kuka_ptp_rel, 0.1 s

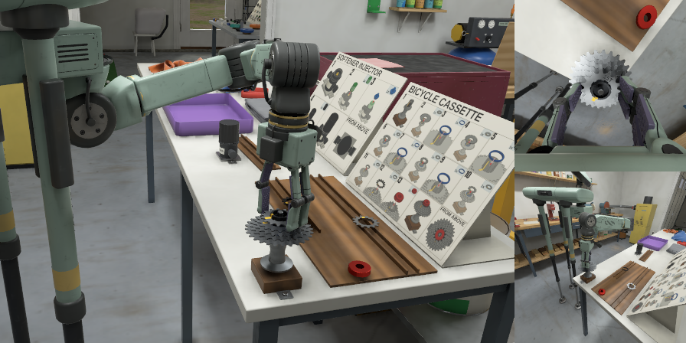R joints 11 101 75 114 -108 -98 50, 367 -401 936, -3 0 -100, 3 -100 0, 62. Torso joints 619. Base. Camera -237 -908 1322, 68 63 -37, 70 -72 5

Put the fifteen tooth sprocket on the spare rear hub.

PTP_REL {A1 0.28, A2 -0.01, A3 0.26, A4 -0.35, A5 -0.20, A6 -0.25, A7 0.05}
GRIP(72.1)
